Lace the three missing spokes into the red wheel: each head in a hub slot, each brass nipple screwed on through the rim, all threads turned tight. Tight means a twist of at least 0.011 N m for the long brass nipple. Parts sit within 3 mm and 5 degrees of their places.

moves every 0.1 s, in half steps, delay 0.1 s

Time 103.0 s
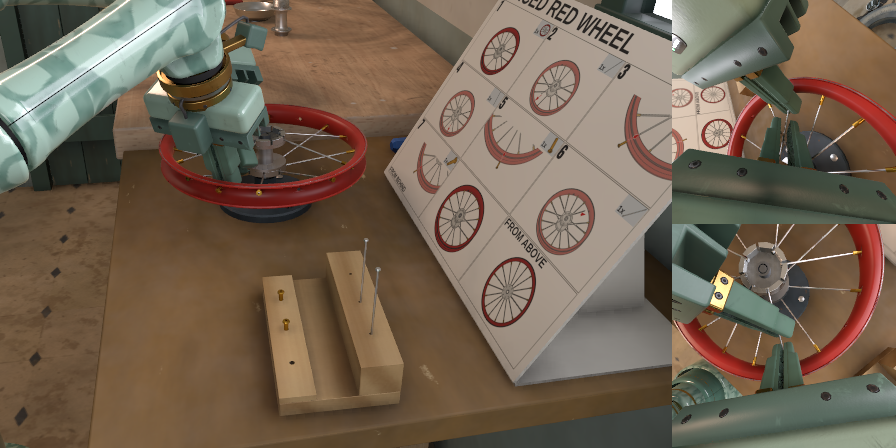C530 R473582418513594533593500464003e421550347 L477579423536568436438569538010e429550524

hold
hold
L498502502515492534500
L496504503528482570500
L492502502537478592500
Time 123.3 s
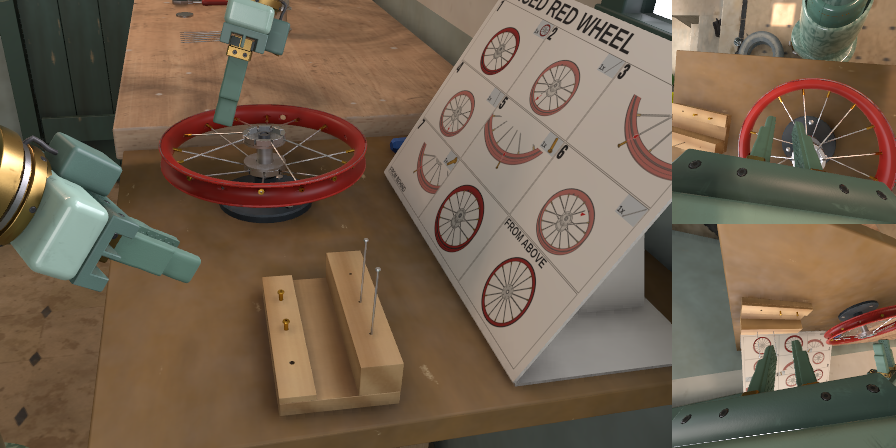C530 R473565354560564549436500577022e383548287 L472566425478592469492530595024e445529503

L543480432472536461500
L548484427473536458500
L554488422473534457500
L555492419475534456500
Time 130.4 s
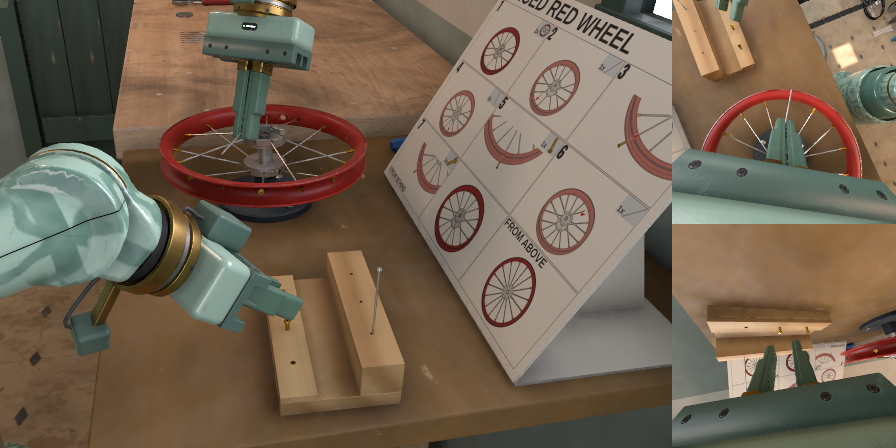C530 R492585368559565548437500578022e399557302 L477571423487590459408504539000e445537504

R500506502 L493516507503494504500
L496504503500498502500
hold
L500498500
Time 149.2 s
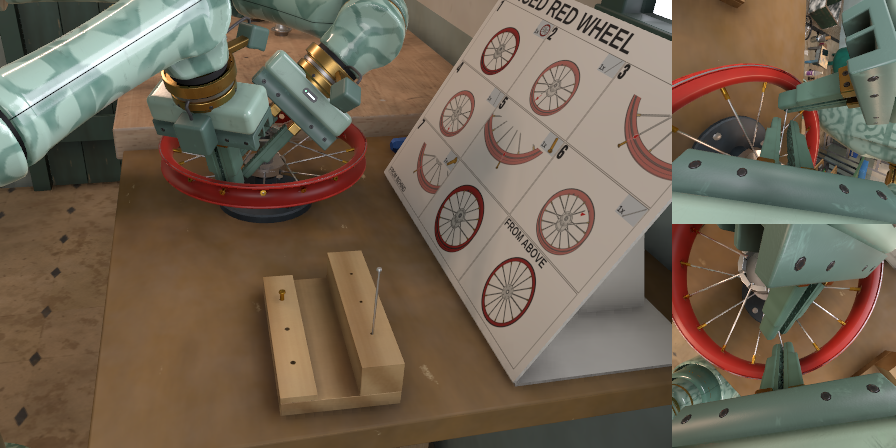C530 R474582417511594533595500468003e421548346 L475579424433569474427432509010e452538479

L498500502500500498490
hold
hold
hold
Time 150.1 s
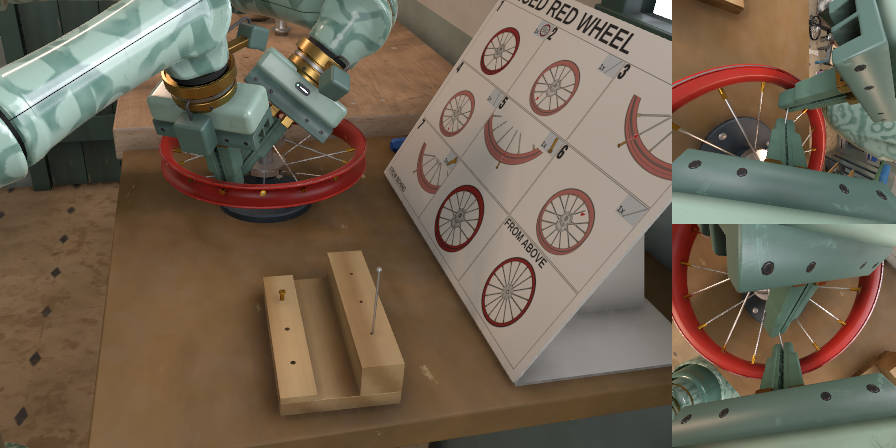C530 R474582417511594533595500468003e421548346 L475580424442577473419444514000e452538484

L502502498481514449500
L502502498481514449500
L504502497481512449500
L504502497481512449500
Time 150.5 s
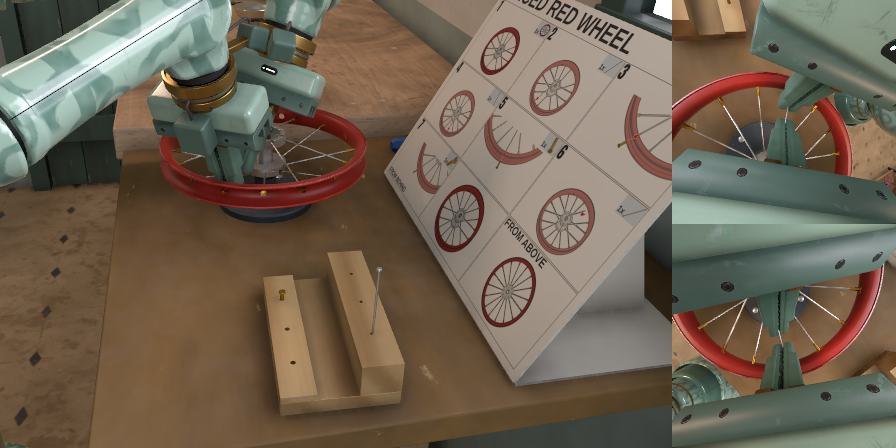C530 R474582417511594533595500468003e421548346 L476580424473590466406482527000e448539498

L503500495481514449500
L503500495482514451500
L503500495480514449500
L503500495480514449500
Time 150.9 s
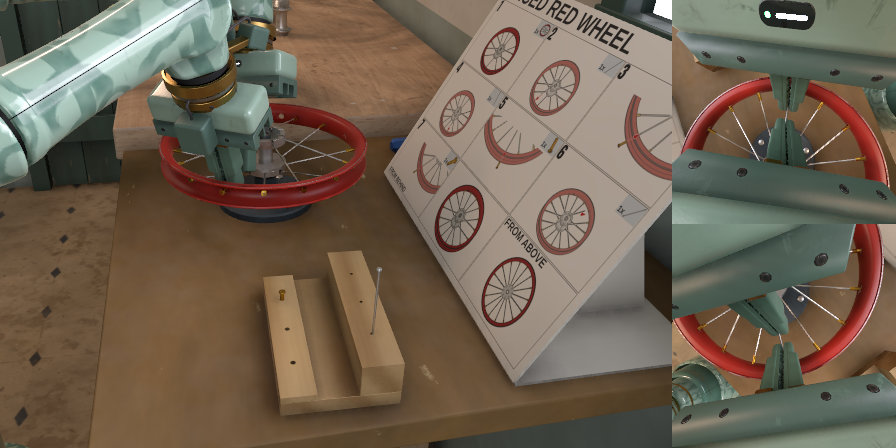C530 R474582417511594533595500468003e421548346 L477580423504589455409523536000e442543510

L503500495480514449500
L503500495482512451500
L501500496483510458500
L501500496487508468510
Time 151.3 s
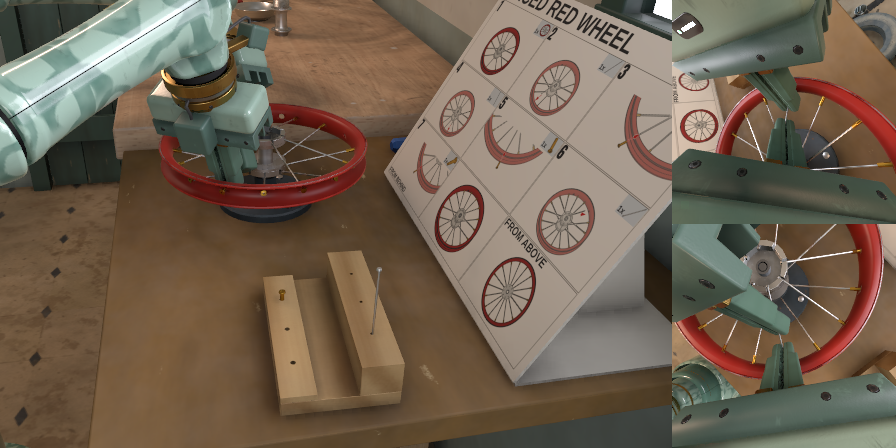C530 R474582417511594533595500468003e421548346 L478580423532575442429559537000e434547520

L499500496493506483500
hold
hold
L500500500503498505500
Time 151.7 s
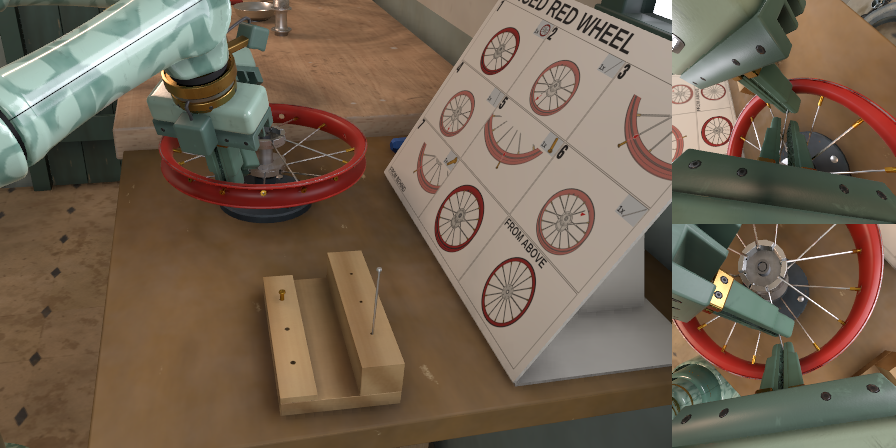C530 R474582417511594533595500468003e421548346 L478580422538568438437569537010e430550524

L500502502513492534500
L499504504526484568500
L493504506535478591500
L489502504539476602500
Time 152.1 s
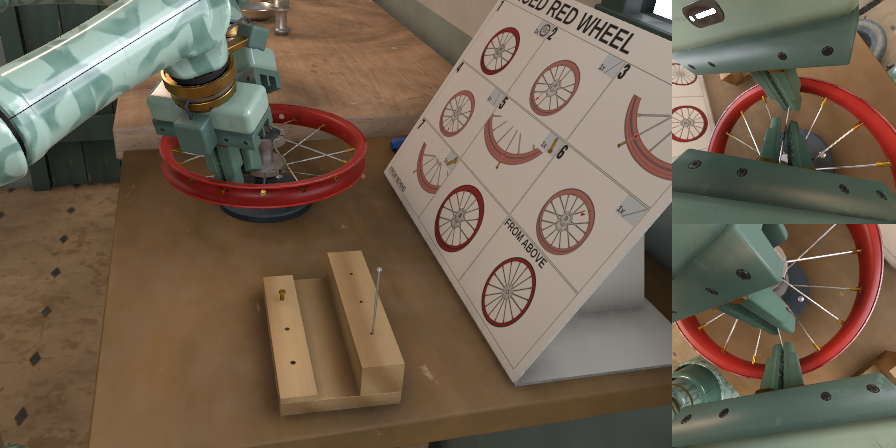C530 R474582417511594533595500468003e421548346 L478580423517585449416539537010e436547518

L487498505538474609500
L486496503538474609500
L488494502536478597500
L492492500528482578490
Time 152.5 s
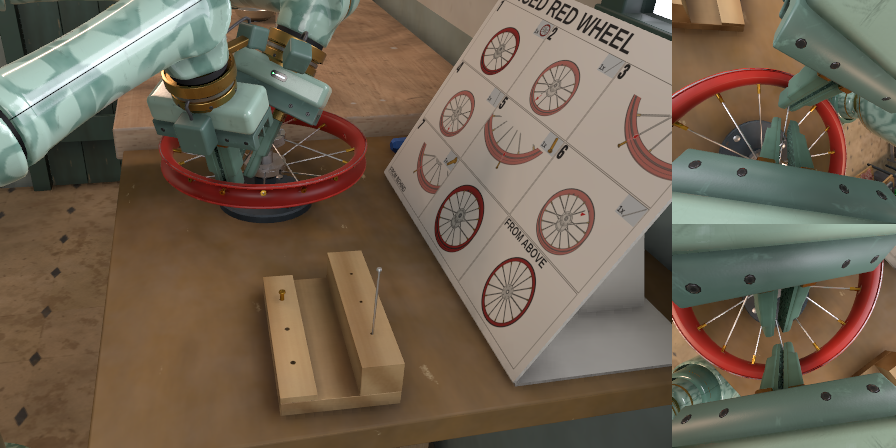C530 R474582417511594533595500468003e421548346 L475580424453583470412458520010e449540495

L496492499515488546500
hold
hold
hold
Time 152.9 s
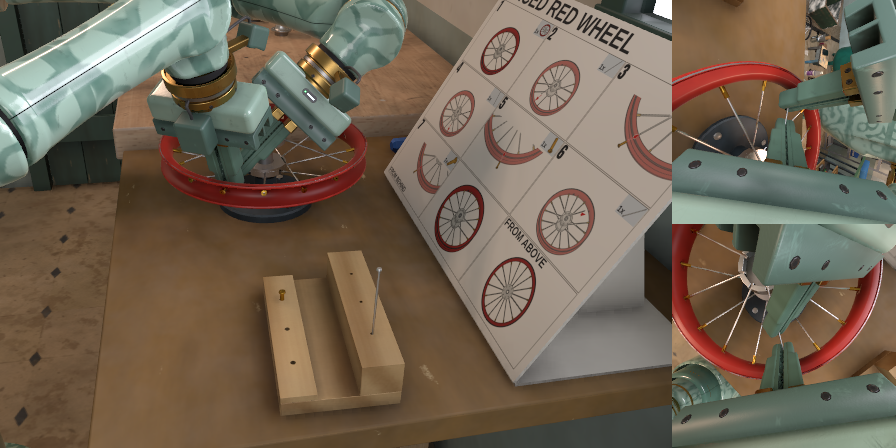C530 R474582417511594533595500468003e421548346 L475579424433569474427433510000e452538480

L500500500495504487500
L500500500491506473500
L502500498486510460500
L504500497484512452500
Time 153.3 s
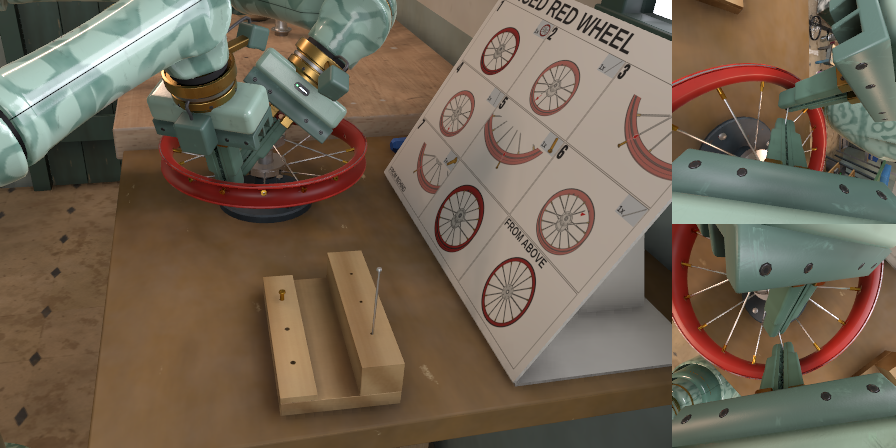C530 R474582417511594533595500468003e421548346 L475580424442577472419444514000e451538484

L504500497481512449500
L504500497481512449500
L503500495481514449500
L503500495481514449500
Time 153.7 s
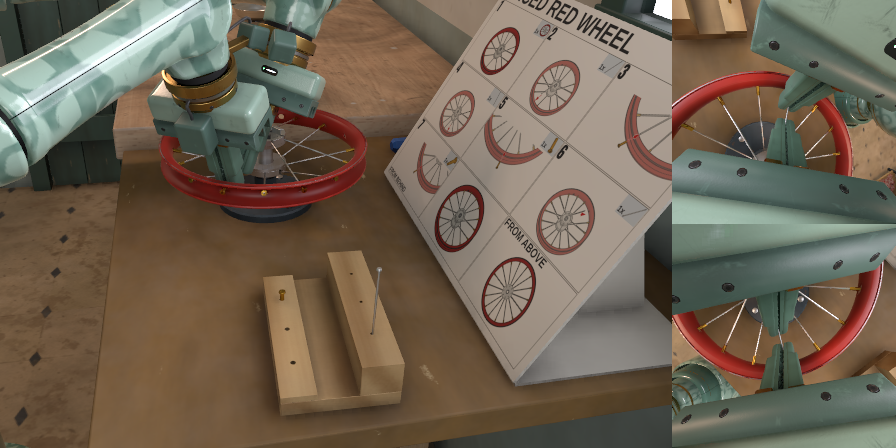C530 R474582417511594533595500468003e421548346 L476580424473590466405482527000e448540498

L503498495481514449500
L501498496482514451500
L501498496480514449500
L501498496480514449500
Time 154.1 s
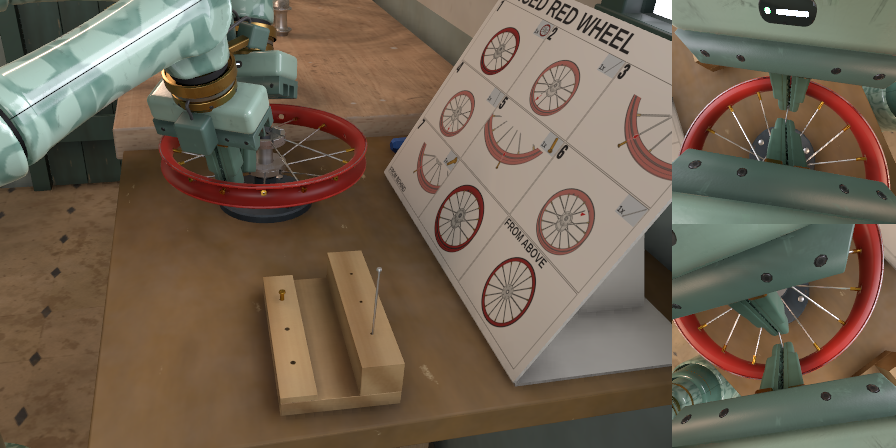C530 R474582417511594533595500468003e421548346 L477580424504589455409523536000e442543510

L503498495481512449500
L503498495482512451500e464514544
L501498494483512458500
L499498496487510468500
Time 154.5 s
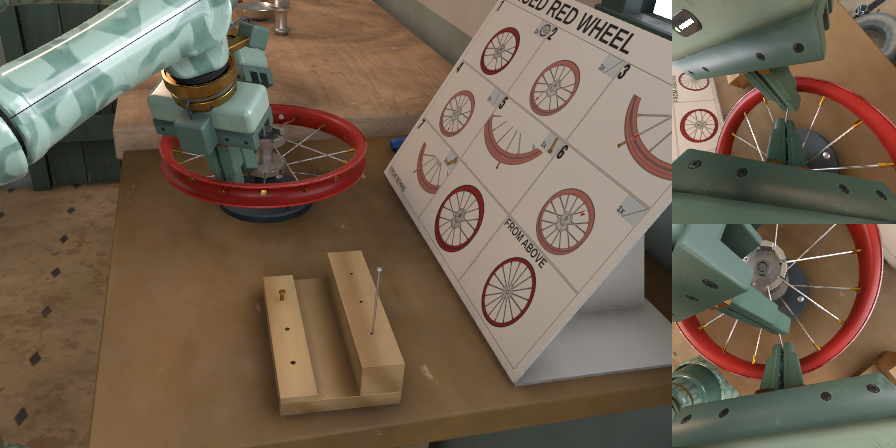C530 R474582417511594533595500468003e421547346 L478580423532575442429559537000e434547520

L500498498492506481500
L500498500
L500498502
L501498504
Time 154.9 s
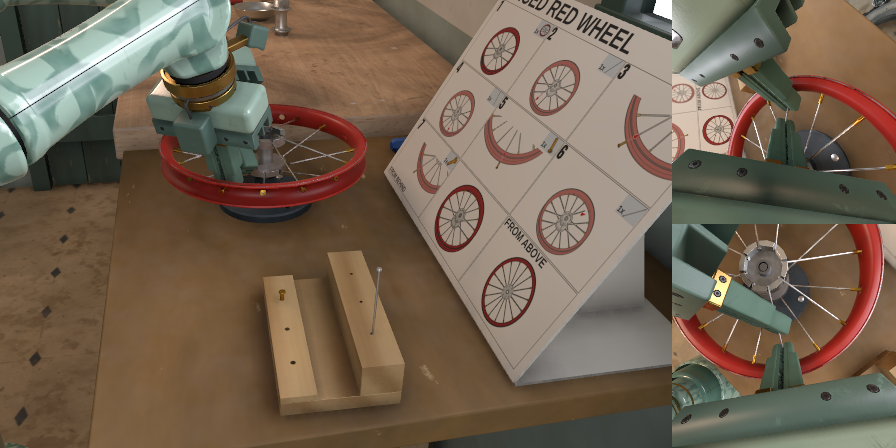C530 R474582417511594533595500468003e421547346 L478580423539568438438569537000e430549524

hold
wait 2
L498498500
L498500498500500500510
hold
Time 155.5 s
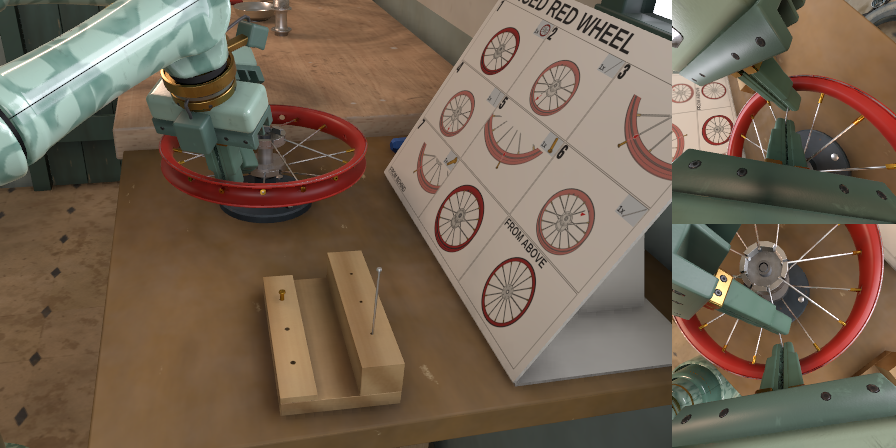C530 R474582417511594533595500468003e421548346 L478580423538568438437569537000e430549524

hold
hold
L500500500504498507500
L500504500513490536500
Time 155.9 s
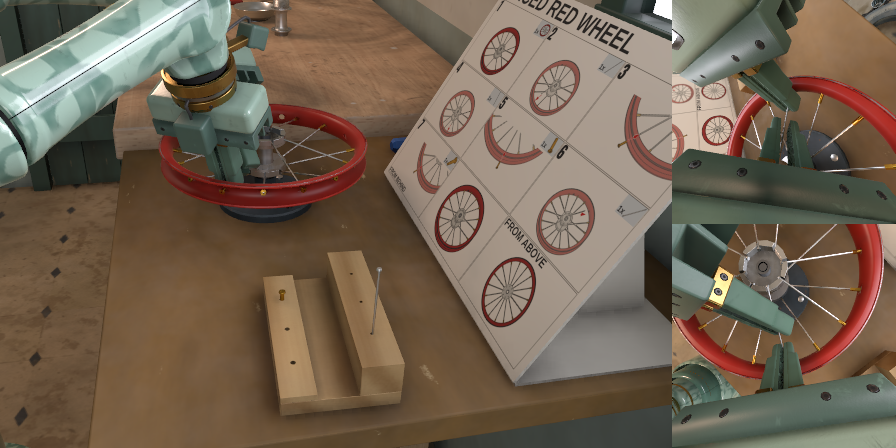C530 R474582417511594533595500468003e421548346 L478580423538569438437568537010e430549524

L496504503524484567500
L493504504533480591500
L489502504539476602500
L486498503540476606500
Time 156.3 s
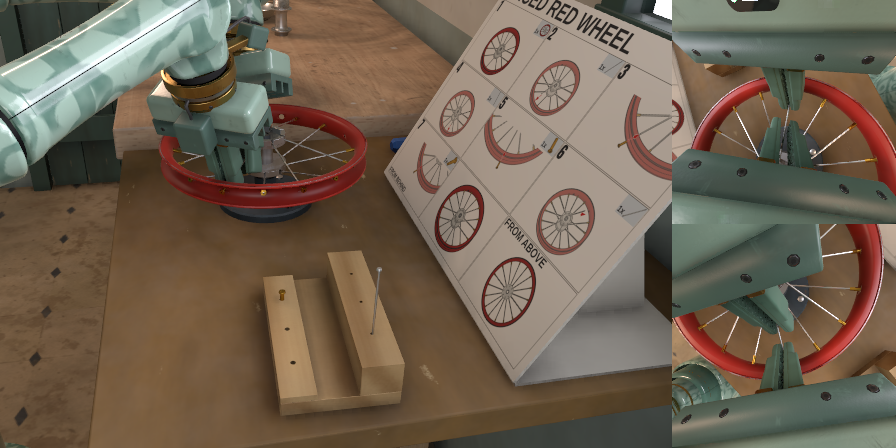C530 R474582417512594533595500468003e421548346 L477581424501589455408519535010e439545513

L488494502538476607500
L490494500534478597500
L492492500530480580490
L496494499517488545500
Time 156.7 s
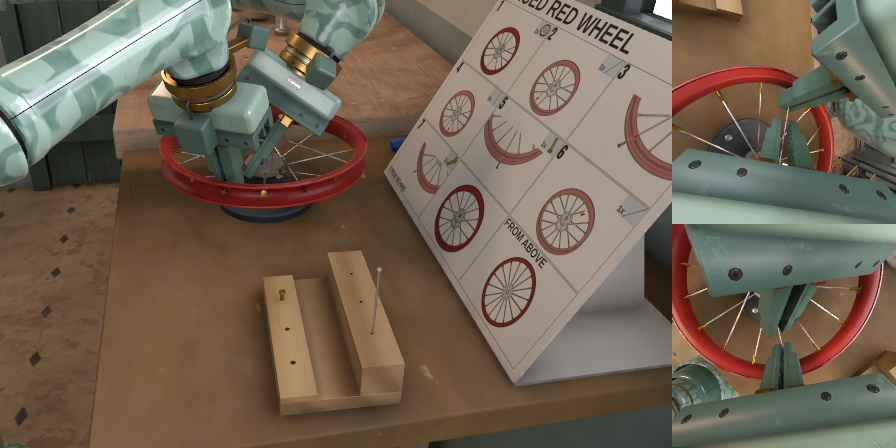C530 R474582417511594533595500468003e421548346 L475580424442576473419443515005e451538488

L498496500505496513500
L500498500496502489500
L500500500491506473500
L502500500486510460500
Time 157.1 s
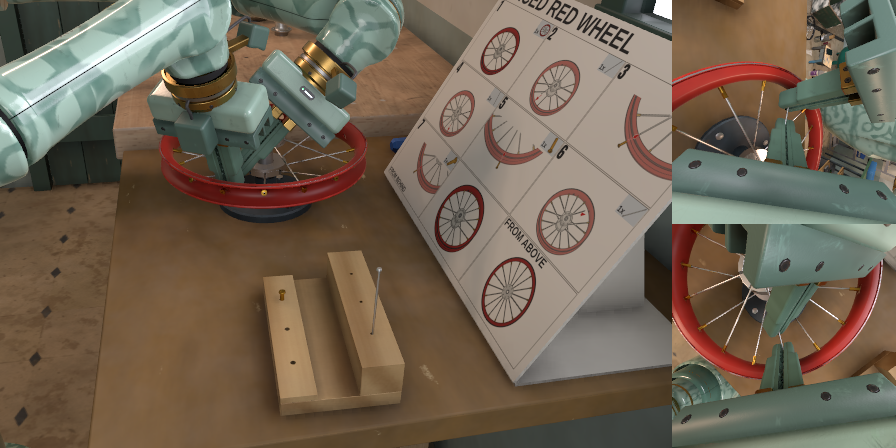C530 R474582417511594533595500468003e421548346 L475580424437573473423438512000e452538482

L504500499484512450500
L504500499481512449500
L504500497481512449500
L504500497481514449500
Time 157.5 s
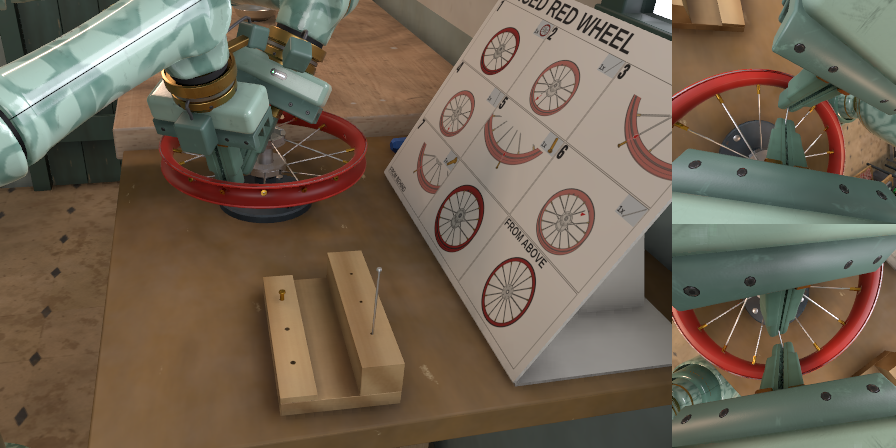C530 R474582417511594533595500468003e421548346 L476580424464588468407471524000e449539495

L504498497481514449500
L504498497481512449500
L504498497480512449500
L504498497480514449500
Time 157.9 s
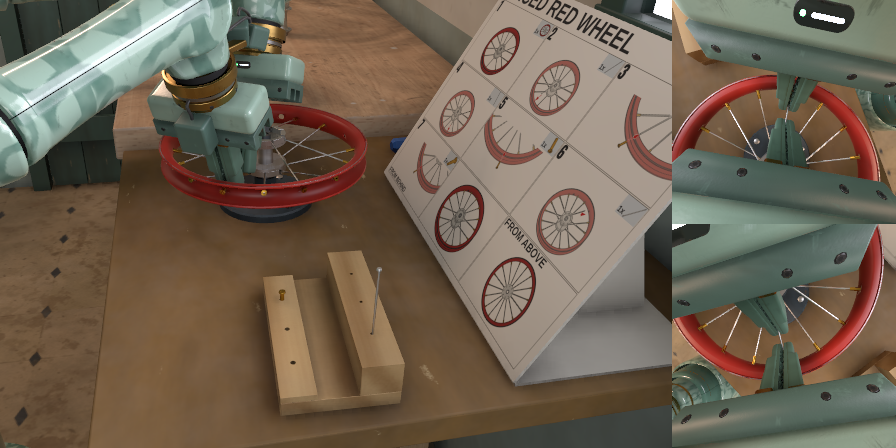C530 R474582417511594533595500468003e421548346 L477580424497591458407513534000e443542507

L504496497481514449500
L504496497481514449500
L501496496482512451500
L501496496483510458500
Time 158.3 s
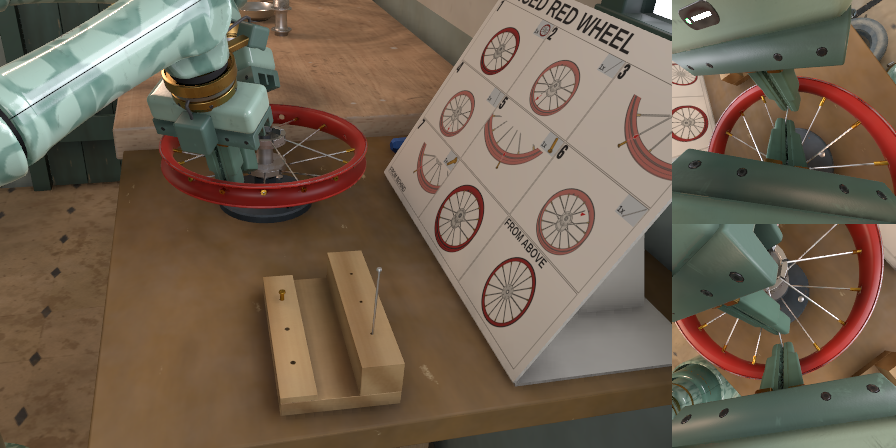C530 R474582417511594533595500468003e421548346 L478580423527579445423552538000e436546518

L499496496487510468510
L498498498493506483500e485500515
L498498498
hold
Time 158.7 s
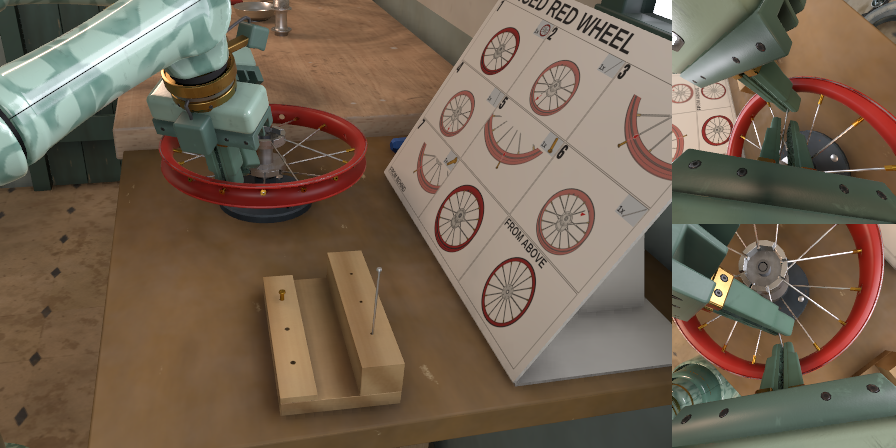C530 R474582417511594533595500468003e421547346 L478579423539568438437569537010e430549524

L500502500503498505500
L500504502513492534500
L496506503524484569500
L493504504535478591500
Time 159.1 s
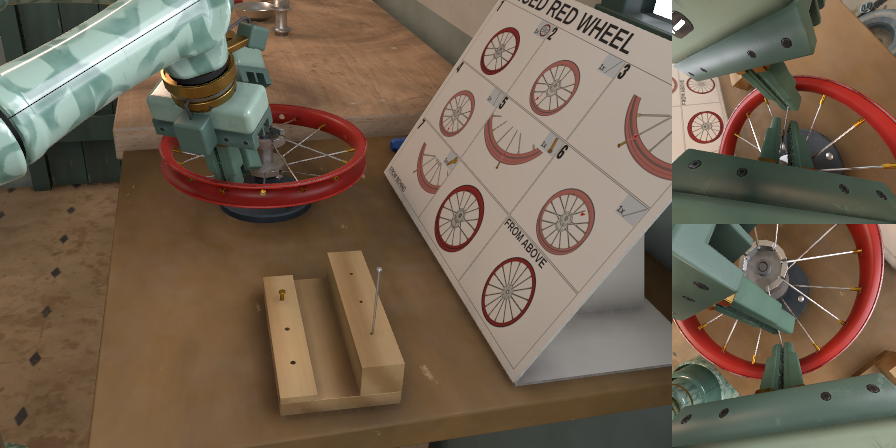C530 R474582417512594533595500468003e421547346 L478580423528578444425555537010e432547522

L489502504539476604500
L486496503538476609500
L486494503538476607500
L488494502535478595500
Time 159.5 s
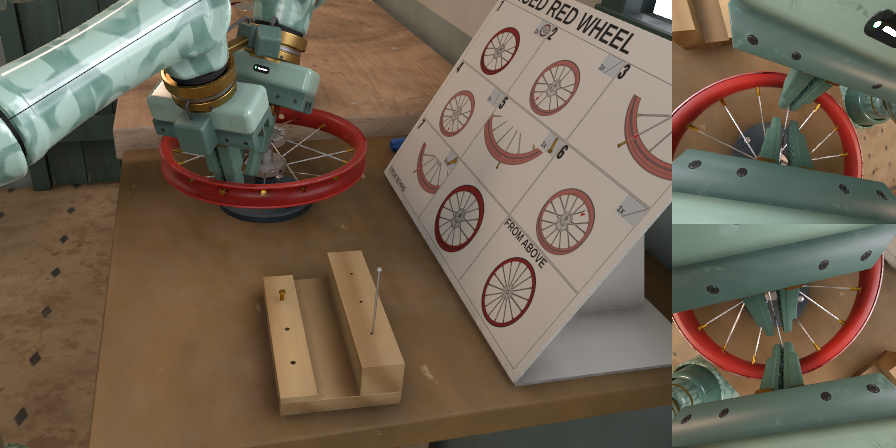C530 R474582417511594533595500468003e421547346 L476580424468589466406477527010e446540501

L492492500528480580490
L496494499517488545500
L498496498507496515500
hold
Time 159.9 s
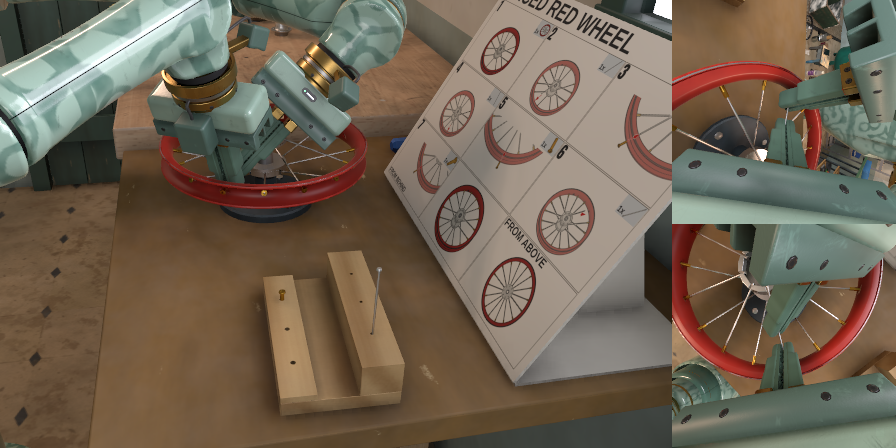C530 R474582417511594533595500468003e421547346 L475579424433570474427433509000e452537480

L500498498500500498500
L500500500495504487500
L500500500490508471500
L502502498486510460500
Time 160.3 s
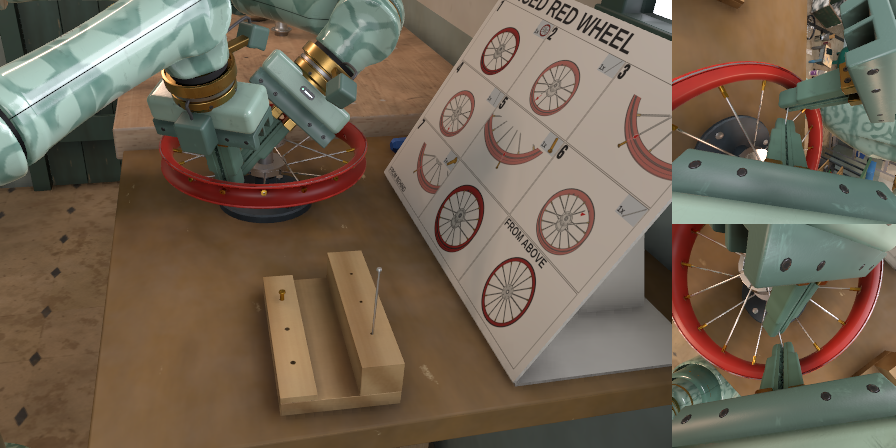C530 R474582417511594533595500468003e421547346 L475580424437573474423438512000e452537481

L504502497482512453500
L504500497481512449500
L504500497481512447500
L504500497481514449500
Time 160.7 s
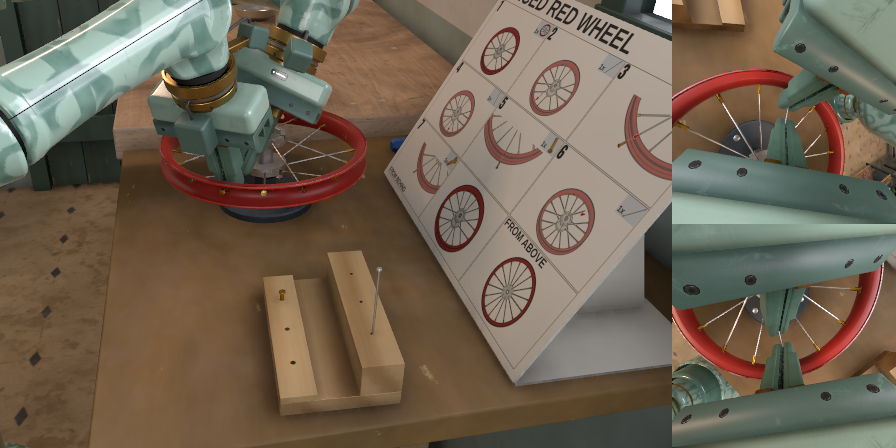C530 R474582417511594533595500468003e421548346 L476580424464588468407471524000e449538494

L504498497481514449500
L504498497481512449500
L503498495481512449500
L503498495481514449500
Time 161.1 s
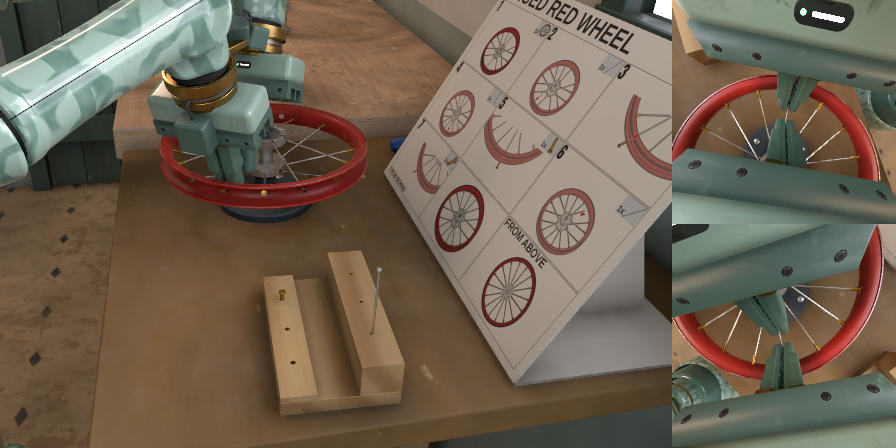C530 R474582417511594533595500468003e421548346 L477580424497591458407513534000e443541507

L501496496480514449500
L501496496480514449500
L501496496482512451500
L501496496485510458500
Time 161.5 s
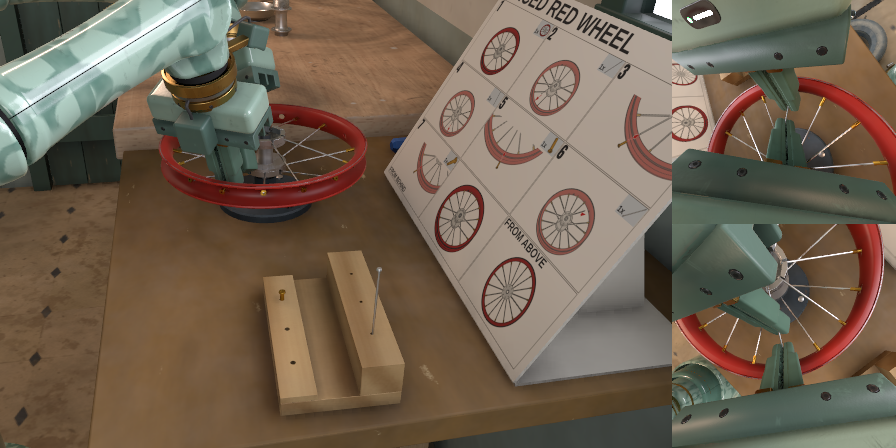C530 R474582417511594533595500468003e421547346 L478580423526579445423552538000e436546518

L499496496487510468510
L499498496492506481500
hold
hold
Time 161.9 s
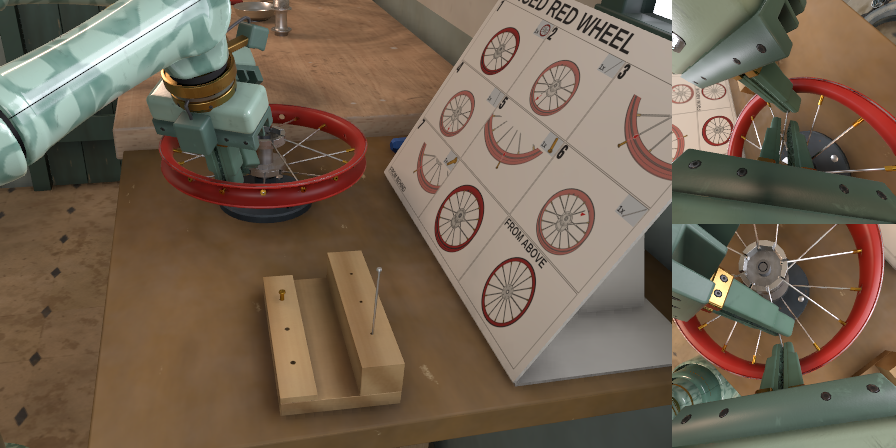C530 R474582417511594533595500468003e421547346 L478579423539568438438569537010e430549524

L500502502502498508500
L498504502513492536500e527478474
Re498506502 L497504505526484568500
L493504504535478591500
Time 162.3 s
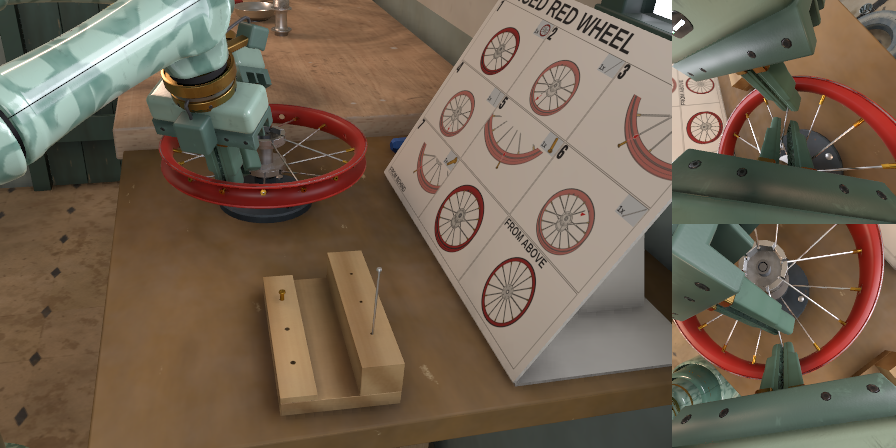C530 R474582417512594532595500468003e421547346 L478580423528578444425554537010e432547522

L489502504539476602500
L486498503540476608500
L488494502538476607500
L490494500534476597500
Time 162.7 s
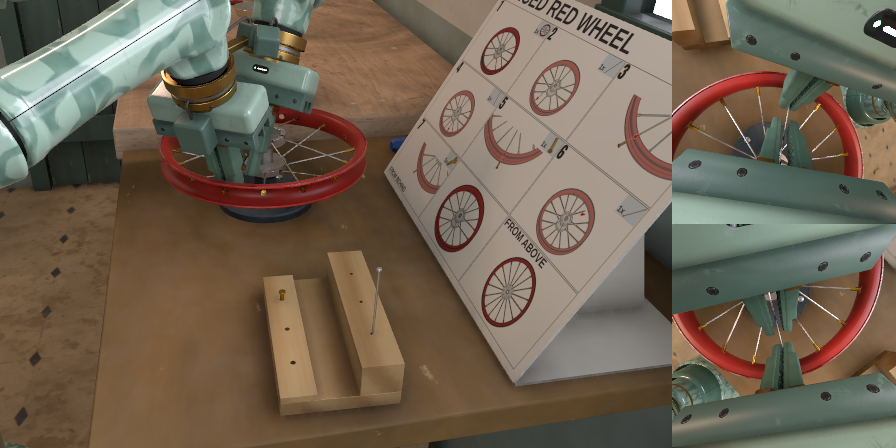C530 R474582417511594533595500468003e421548346 L476581424468589467406477527010e446539502

L492492500528480580500
L494494499517488545500
L498496498505496515500
hold
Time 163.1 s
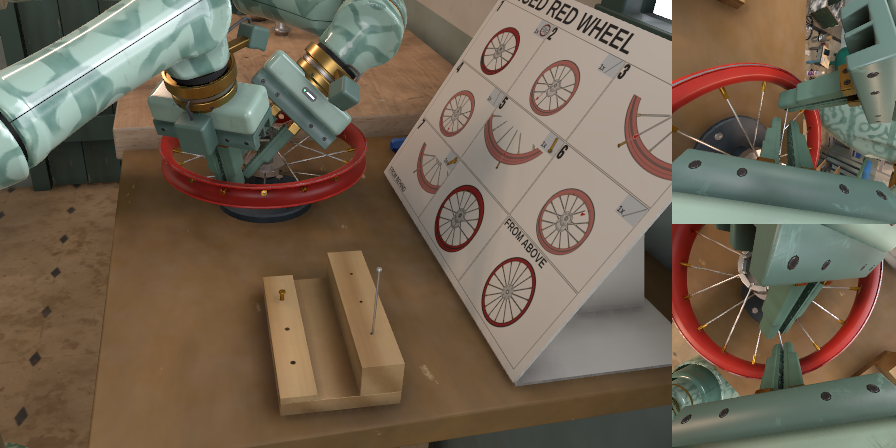C530 R474582417511594533595500468003e421548347 L475579424433570474426433509010e452537480

hold
L498500500502500500500
hold
L498498500500500500490
hold
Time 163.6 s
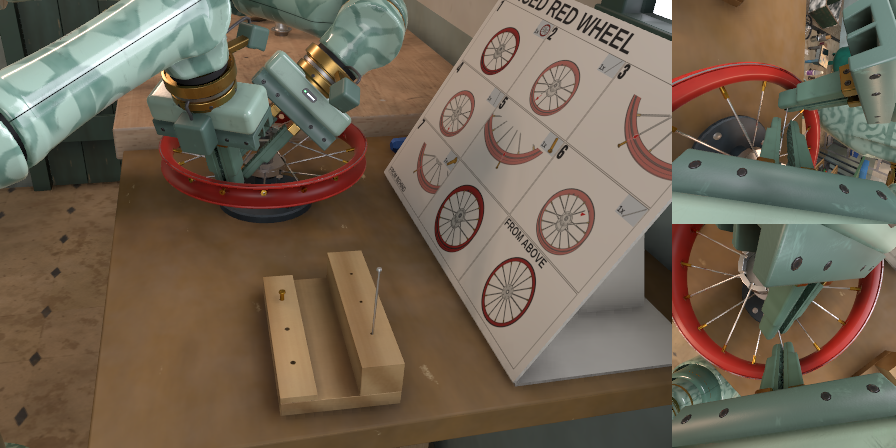C530 R474582417511594533595500468003e421548346 L475579424433569474427433509005e452537479

hold
hold
L500500500496502493500
L500500500492504481500
L502502500489508467500
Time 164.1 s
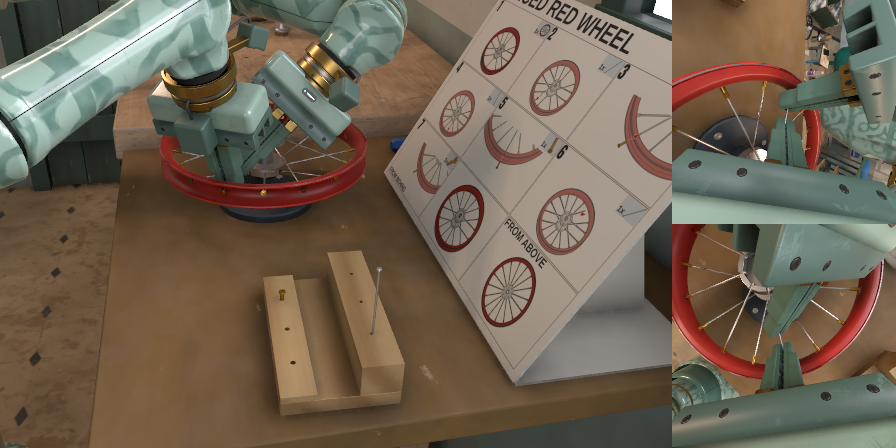C530 R474582417511594533595500468003e421548346 L475579424434571474425434510000e452537480

L502502500485510456500
L504502499481512449500
L504502499481512449500
L504500499481512449500
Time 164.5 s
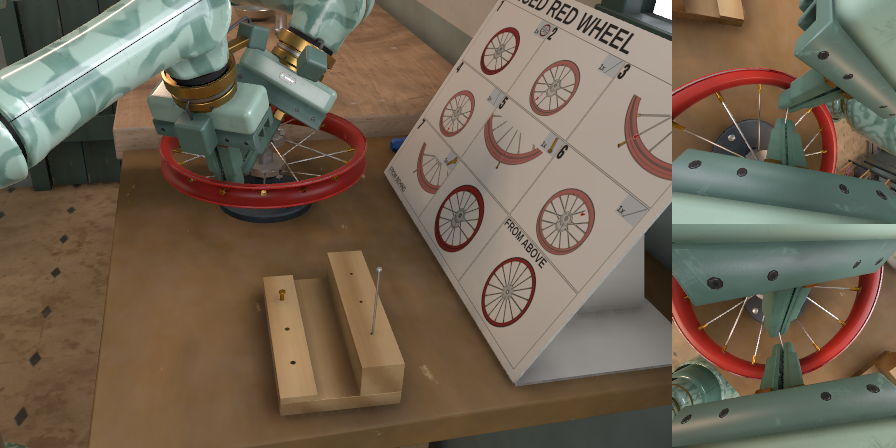C530 R474582417511594533595500468003e421548346 L475580424456585470410461521000e449537493

L504500499481514449500
L504500499481514449500
L504500497480512449500
L504500497479512447500
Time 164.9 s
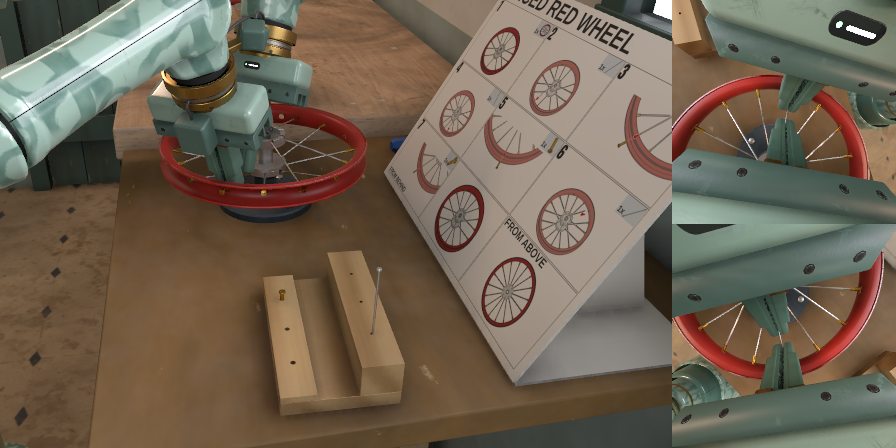C530 R474582417511594533595500468003e421548346 L476580424488591461405502532000e444540506

L504498497481514449500
L504498497481514449500
L504498497480512449500
L504498497483512455500
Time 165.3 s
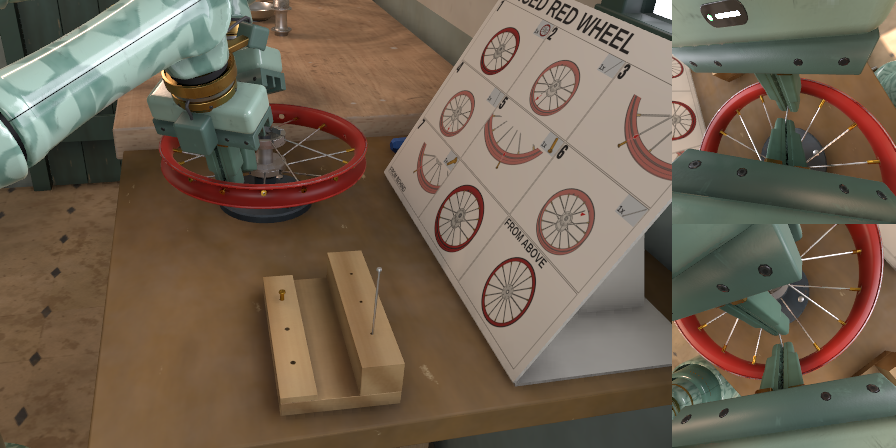C530 R474582417511594533595500468003e421548346 L477580423520583448418543537000e437544517

L502498498486510462500
L502498498489506476510
L500500498494502489500
hold
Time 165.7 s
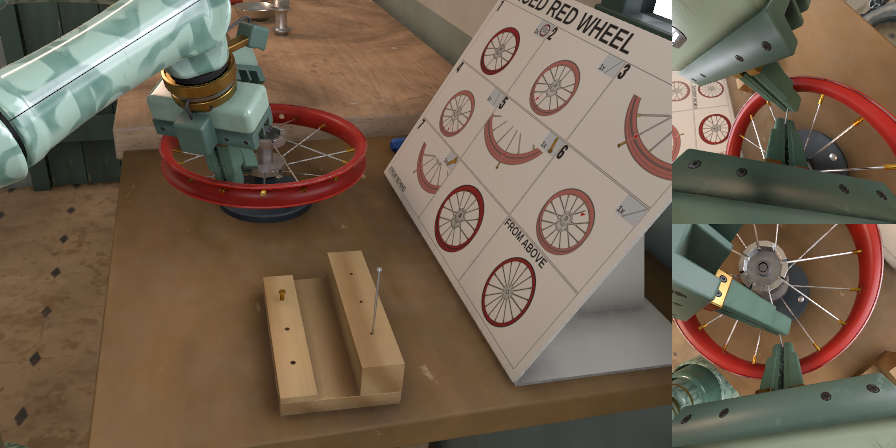C530 R474582417511594533595500468003e421548346 L478579423538569438436568536010e430548524

hold
L500500500508496519500
L498502502521488553500
L495506503531482582500
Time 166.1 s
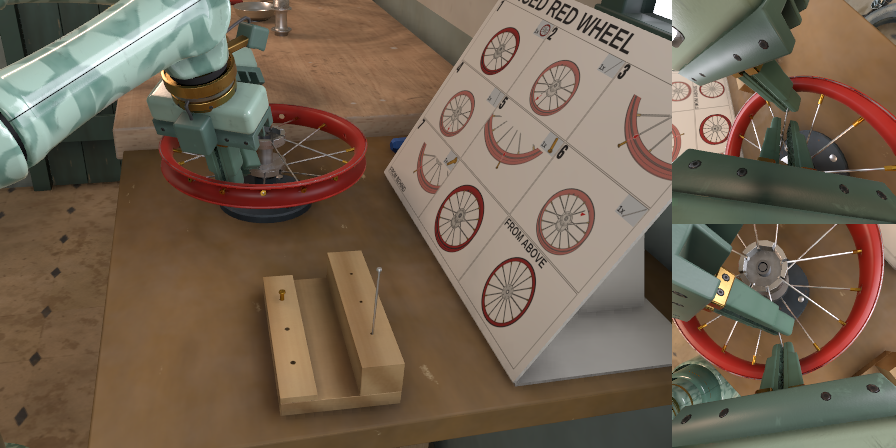C530 R474582417511594533595500468003e421548346 L478580423536571439433565536010e431548523

L491504504536478599500
L486498503538476607500
L486496501538474609500
L488494500537476603500
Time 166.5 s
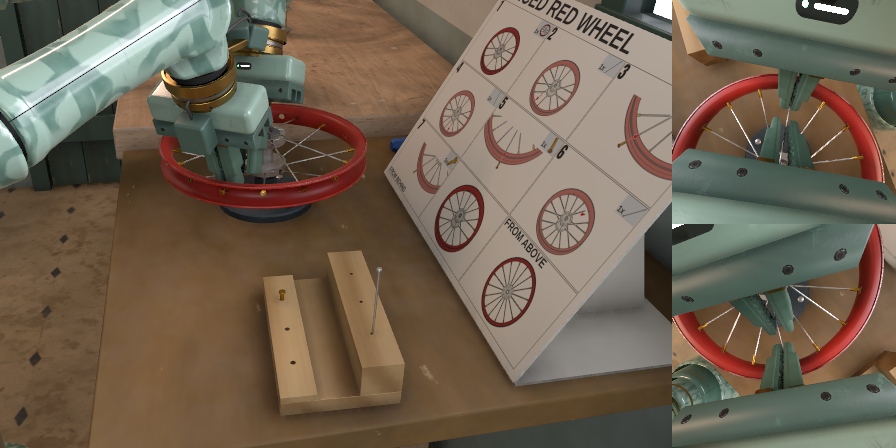C530 R474582417511594533595500468003e421548346 L477581424485591461405498531010e445541505

L490492502533480591500
L494492499523484563490
L496494499510492529500
hold
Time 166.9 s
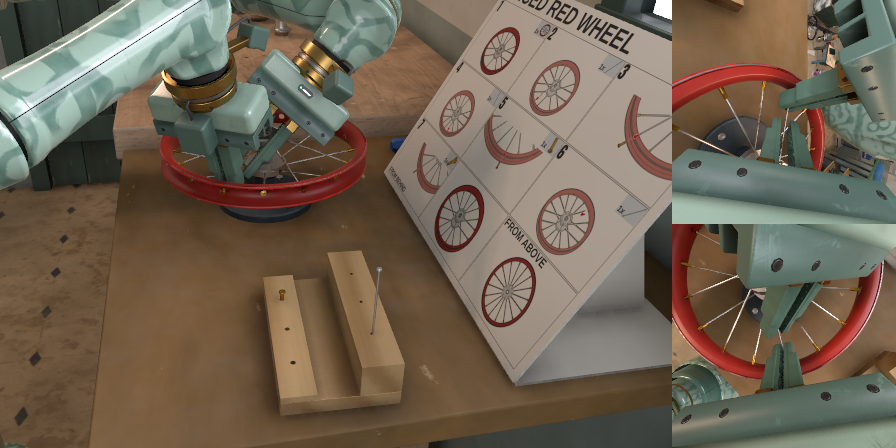C530 R474582417511594533595500468003e421548347 L475579424435571473425435511005e452537481

hold
L500500500498502492500
L500502500494504479500
L500502500489508466500
